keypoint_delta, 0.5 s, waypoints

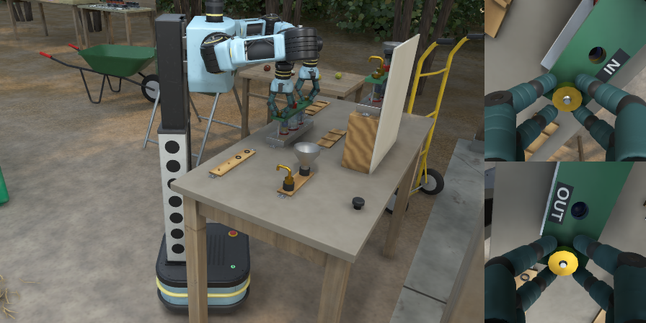R 161 505 1417, 0 100 0, 97 0 -25, 15, tips 18 -15 131, 19 16 131, -19 15 131, -19 -17 132. L 291 505 1619, 0 100 0, -100 0 -5, 17, tips 18 17 132, 19 -16 131, -19 -16 131, -19 16 131. Base. Camera 1481, 1 46 89, 100 -3 0

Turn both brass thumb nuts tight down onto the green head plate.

R500500500516501466483501534t501501500i500500500m500500500r500501500 L499500500528500470474500528t500499500i500501500m500501500r500499500 B500500500
